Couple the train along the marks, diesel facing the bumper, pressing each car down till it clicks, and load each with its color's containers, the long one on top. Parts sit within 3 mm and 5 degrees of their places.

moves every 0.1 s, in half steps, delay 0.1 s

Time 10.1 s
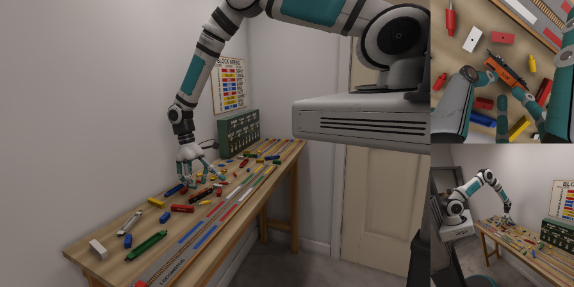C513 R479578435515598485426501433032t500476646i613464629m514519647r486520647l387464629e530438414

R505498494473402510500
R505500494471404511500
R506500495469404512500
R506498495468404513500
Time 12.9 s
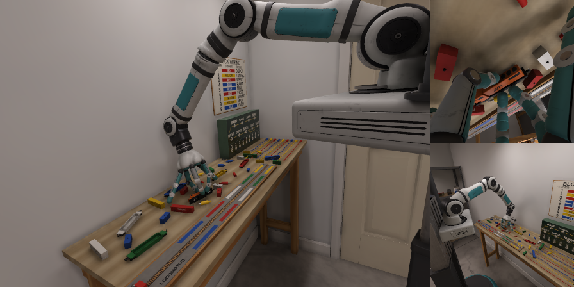C513 R482585433530591471565458437023t500479647i613464629m511515647r490515649l387464629e525453419

Rr505491498
R503502500r506490497
R503494500504500502500t500503498m499498499r504492495
R503484500509502506500t500504498i497501502m498498499l503501502
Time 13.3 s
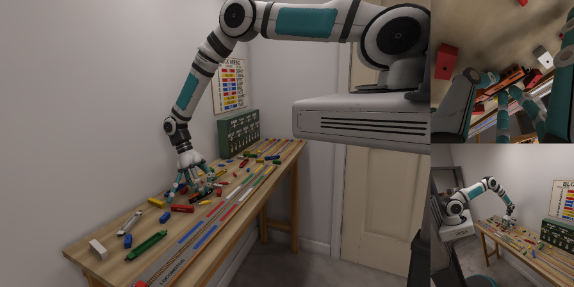C513 R482584433530591472565459436020t500479647i613464629m511515646r493513649l387464629e525452419

R500482503529508516500t500506498i496501504r502495497l504501504
R497484502549512527500t500505498i496501504m499498499l504501504
R497488502551514530500i494502505l506502505
R497492502548514529500i496501503r503494497l504501503
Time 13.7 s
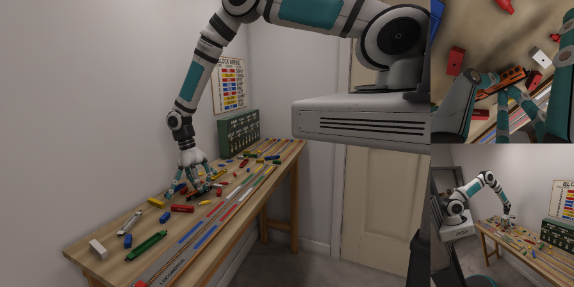C513 R481582435516598493565484425018t500481646i609464632m509513645r492513649l391464632e528442414

R495496504541512527500
R496496501534508523500
R497496500527508520500
R500498500523508518500
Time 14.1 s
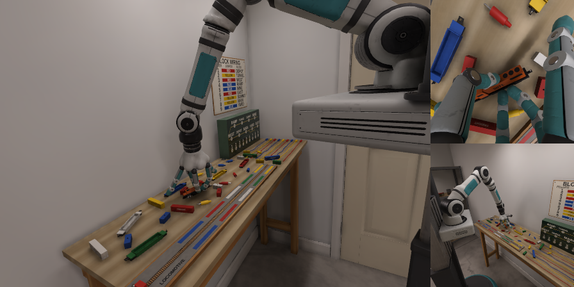C513 R479582436499598520558517421018t500480646i602467639m509513645r492513649l398467639e530433406

R498498501522506516500
R498498501521506515500
R498498501521506515500
R500498503520506518500
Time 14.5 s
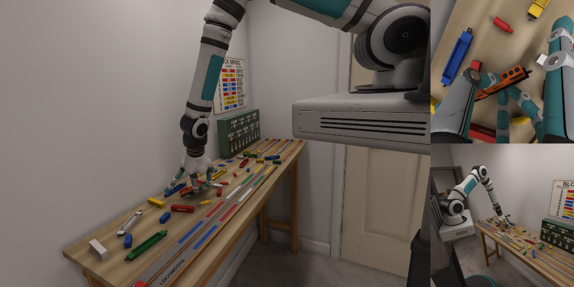C513 R478582436489593534552535422018t500480646i601467639m509513645r492513649l399467639e529432402

R500498503521506519500
R498498501522506521500
R496500501526508523500
R496502501528508525500
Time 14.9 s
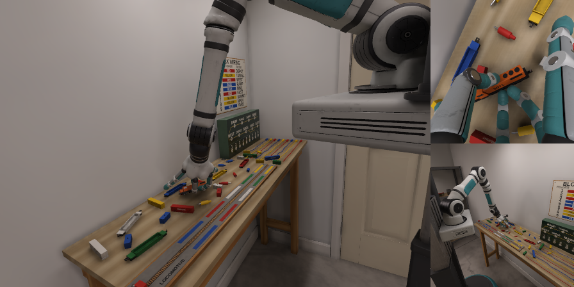C513 R477582437479585549543553427018t500481646i601467639m509513645r492513649l399467639e527433398

R498502501521504519500
R500504500512502513500
R501506502506502508500
R503508500
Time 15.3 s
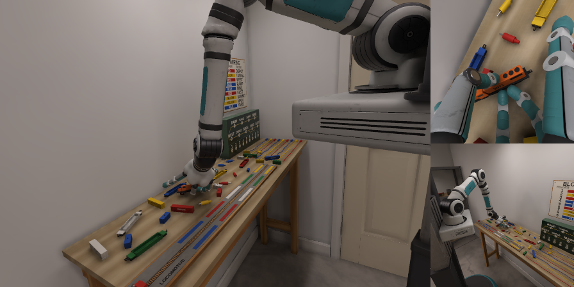C513 R476583438471574560533567433018t500481646i601467639m509513645r492513649l399467639e523438395

R503508500
R502504499
R503502500
hold
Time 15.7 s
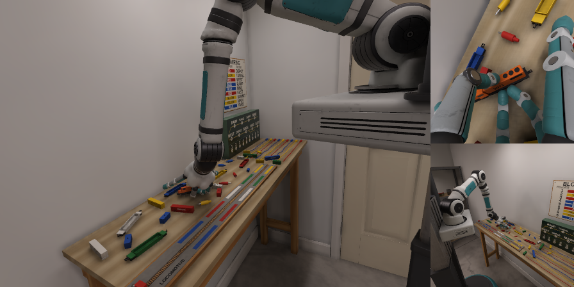C513 R476584438471574561532567434018t500481646i601467639m509513645r492513649l399467639e522440395

hold
R503498498
R503500498t500503499i504499497r501495498l496499497
R503500498t500501500i501500499r500498499l499500499
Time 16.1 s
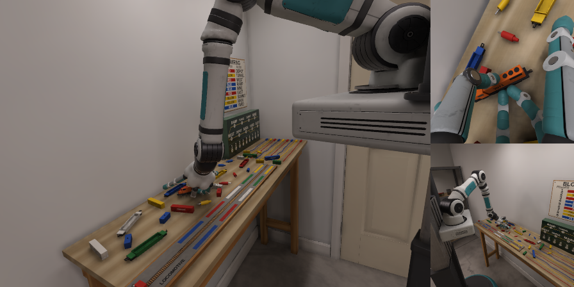C513 R476585438471574561532567434018t500481646i601467639m509512645r493514649l399467639e522440395

R503500498t500499500i501500500m500501500r499500500l499500500
R505500496m501501500r499501500
R506498495t500499499m501502500
R507498493m501501500r499502500
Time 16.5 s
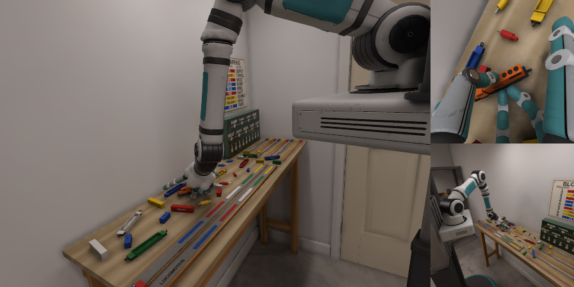C513 R477585437471574561532568434020t500478647i601467639m510513645r492514649l399467639e522440394

R507498490
R506496491
R505496494t500498500m501501500r499502500
R504492495t500497500m501502500r498503500
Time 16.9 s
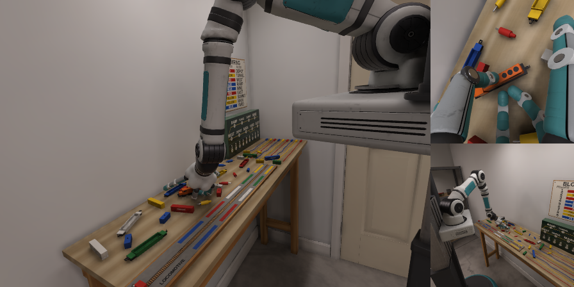C513 R477585435471574561532567434022t500478646i602467638m510514645r491515649l398467638e522440393

R505488496i504499497m502503501l496499497
R503482498t500500501i507498495r497503499l493498495
R503480498i508497493m502502501r497502498l492497493
R502486499t500502501i506498494m501502501l493498494
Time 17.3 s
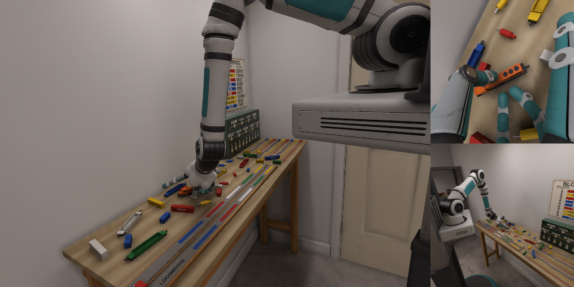C513 R478582435471574561532568434027t500476646i607465635m512516646r489518648l393465635e523438392

R503494500t500501500l496499497
Rr499500500
Ri507498494l497499497
R503496500
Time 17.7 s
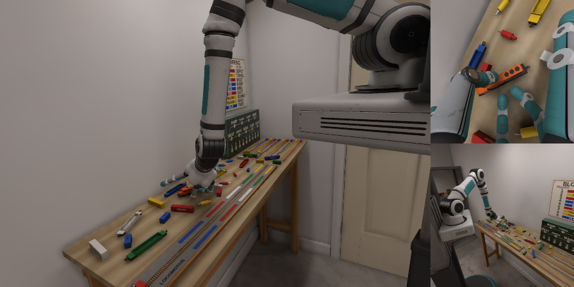C513 R478581435471574561532567434029t500477647i607465634m513517646r487518647l389464631e524437392

R503484500497500500500
R501476502492500496500t500502500i502499497m500499500r501499500
R500478507479502491500t500504499i499500500m499498499r502497499l502500501
R498484511467504485500t500501500i501500499m500499500r501499500l500499500
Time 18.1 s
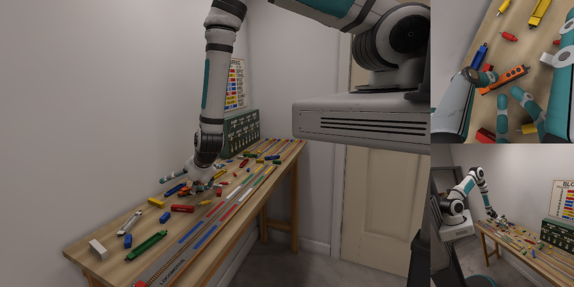C513 R478578435473577558534564431028t500478647i611464631m513517646r487518647l387464629e525434393

R497490512465504486500i502499498l499500499
R497494507469502488500i502499498
R499494506476502490500i504499496
R498496504480502492500l498499498
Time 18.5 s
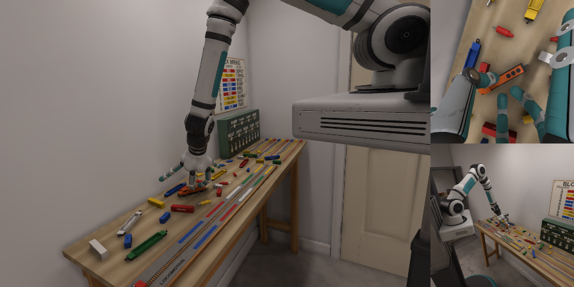C513 R477577437483591537537541416026t500479647i609464632m513517646r488517647l389464631e531428401

R501498504481502491500l498499498
R501498504481502491500l497499497
R501498504481502491500l499500499
R499498506480502492500
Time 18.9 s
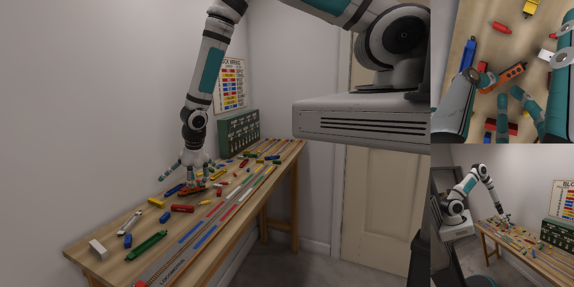C513 R476577437488596526537529412026t500479647i610465632m513517646r488517647l387464629e532428403

R500498507477502489500
R500498507473502487500
R497500507472502488500
R498502504477502492500
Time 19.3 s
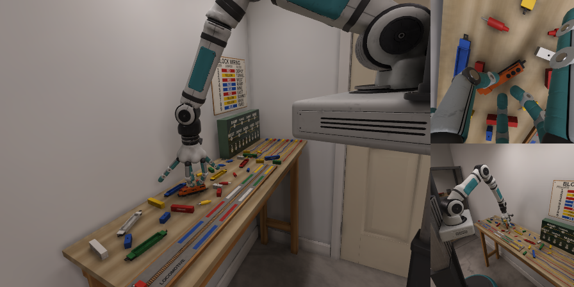C513 R475577439496599509537510408026t500479647i610465632m513517646r488517647l387464629e532431408

R500504500485500493500
R502500499493500497500
hold
R503498500
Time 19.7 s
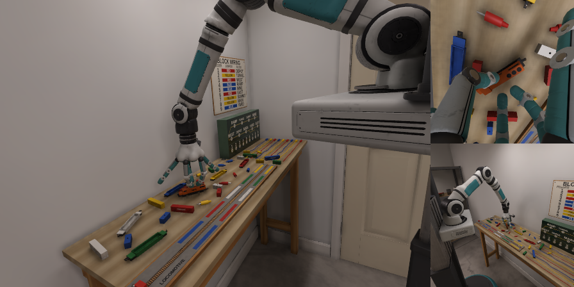C513 R475578439500600500537500407026t500479647i610465632m513517646r488517647l387464629e531434412

hold
R502502499
R500514500
R500524500
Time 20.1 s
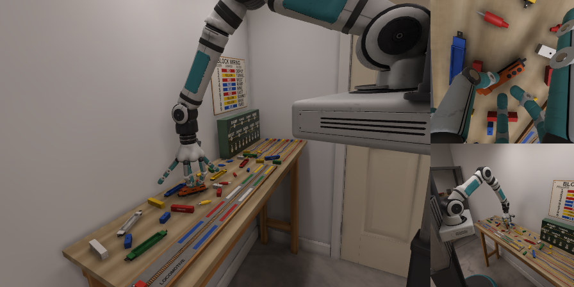C513 R475579439500600500537500407026t500479647i610465632m513517646r488517647l387464629e531434412

R502526499
R502522499t500503500i503499497m498498500r501498500
R503512500t500505500m497497500r503496500
R504506499t500505500m497497500
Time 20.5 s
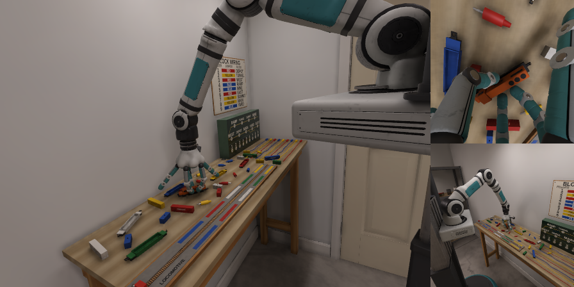C513 R475584439500600500537500407024t500480647i610465632m512516646r488516647l387464629e529438413

Rt500505500m497496500r503496500
Rt500505500m497496500r503496500
Rt500505500m497496500r503496500
Rt500502499m499499499r501498499
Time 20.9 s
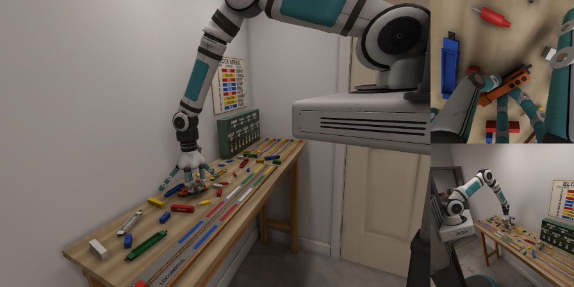C513 R475585439500600500537500407014t500485648i610465632m509513647r491512648l387464629e529439413

Rt500505497i501499499m498497497r502496497l503501503
Rt500505496i498500501m498496497l506502505
R501492502t500506497i497501503m497495498r503495498
R503476500i496501503r503495498l506502505
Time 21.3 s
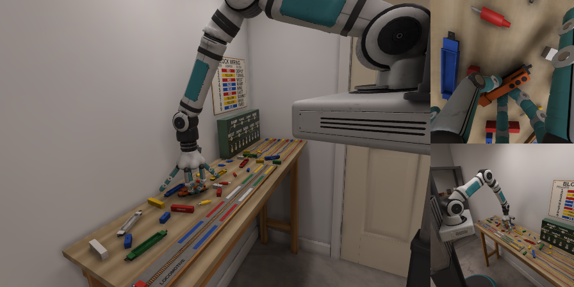C513 R475585439500600500537500407014t500486647i608465633m509512647r492512647l392465634e529439413

R502462486500498500500i494502505l506502505
R499456451500490500500l506502505
R496460416500484500500
R493472391500478500500
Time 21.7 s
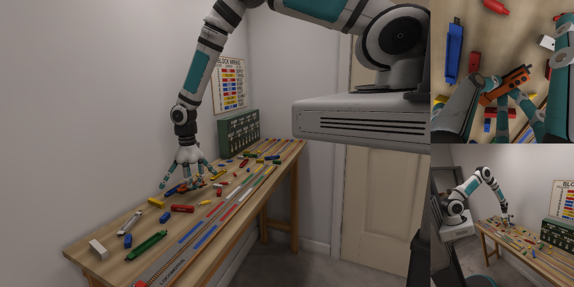C513 R474578432500600500541500409013t500485647i604466637m508512647r492512647l397467638e531434410

R493484381500474500500l500499500
R494490376500474500500
R494492376500474500500
R494496376497474500500l498500498
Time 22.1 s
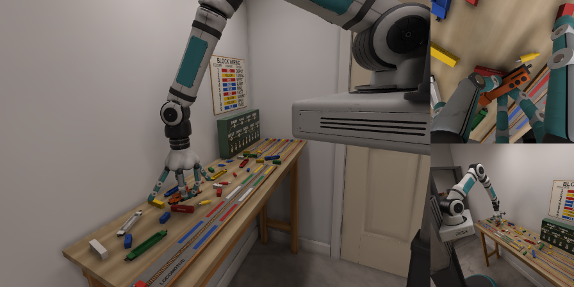C513 R472575407500600501557501418013t500485647i602467638m508512647r492512647l398466638e530428396

R494496376497476500500
R494496376498476501500
R494498376500474500500
R494500376500474500500
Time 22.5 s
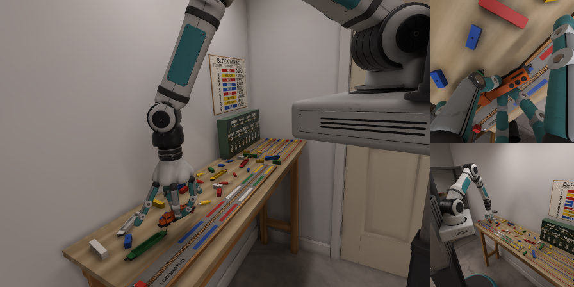C513 R470574377500600501573500432013t500486647i602467638m508512647r492512647l400468640e529427378

R495504380498474501500
R494506389498476501500
R497512411497482500500
R499516447497490500500
